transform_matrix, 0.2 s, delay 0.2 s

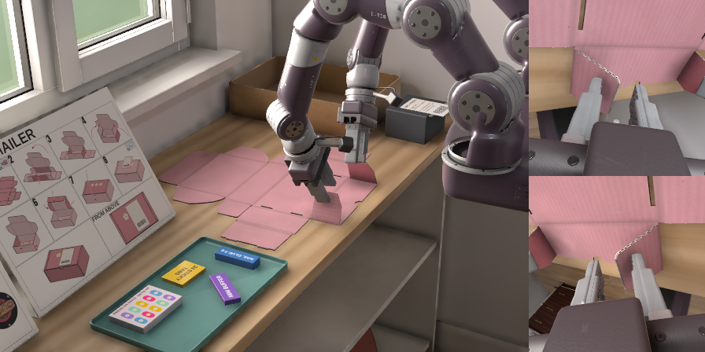R 397 -96 64, -12 49 -86, -8 -87 -49, 32. L 399 64 63, -14 -49 -86, 7 -87 49, 32. Base. Camera -238 1553 877, 42 -80 -44, -89 -45 -2
right matrix: 0.989 -0.085 -0.124 0.397 -0.012 -0.869 0.495 -0.096 -0.150 -0.488 -0.860 0.064; gripper: 0.032
left matrix: 0.988 0.068 -0.142 0.399 -0.011 -0.869 -0.494 0.064 -0.157 0.489 -0.858 0.063; gripper: 0.032
base: 0.000 0.000 0.000

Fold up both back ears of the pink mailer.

right matrix: 0.996 -0.044 -0.081 0.411 -0.010 -0.926 0.376 -0.141 -0.092 -0.374 -0.923 0.097
left matrix: 0.995 0.025 -0.096 0.414 -0.013 -0.928 -0.373 0.109 -0.098 0.373 -0.923 0.095
